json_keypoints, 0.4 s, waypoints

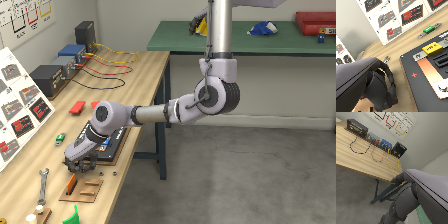R 408 -474 183, 0 0 -100, 100 0 0, 96, tips 15 -12 123, 26 105 124, 5 106 125, -16 106 122, -40 102 103. L 365 454 2, -1 0 -100, -81 -59 0, 1, tips 16 -34 108, 22 -56 110, 5 -43 69, -11 -40 61, -27 -38 56. Base. Camera -372 1160 704, 46 -76 -46, -86 -50 -3
{"right": {"points": [407.7, -474.0, 303.2, 349.7, -474.0, 183.2, 465.7, -474.0, 183.2], "thumb": [15.0, -12.1, 123.1], "index": [25.9, 105.4, 124.4], "middle": [5.0, 106.3, 125.3], "ring": [-16.1, 106.2, 121.7], "little": [-39.7, 102.0, 103.2]}, "left": {"points": [365.1, 454.3, 121.7, 356.0, 448.3, 1.7, 373.0, 460.7, 1.6], "thumb": [15.5, -33.5, 108.4], "index": [21.6, -55.7, 109.6], "middle": [5.0, -43.4, 68.7], "ring": [-11.4, -40.4, 60.9], "little": [-27.2, -37.9, 55.7]}, "base": [0.0, 0.0, 0.000]}

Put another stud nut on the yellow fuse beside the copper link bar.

{"right": {"points": [407.7, -474.1, 303.2, 349.6, -474.1, 183.2, 465.6, -474.1, 183.2]}, "left": {"points": [365.6, 453.1, 141.8, 356.9, 447.0, 21.9, 372.7, 459.3, 21.8], "thumb": [15.8, -38.7, 106.8], "index": [21.7, -51.1, 107.4], "middle": [5.0, -43.4, 64.8], "ring": [-11.5, -41.4, 57.2], "little": [-27.2, -38.9, 53.0]}, "base": [0.1, 0.0, 0.000]}
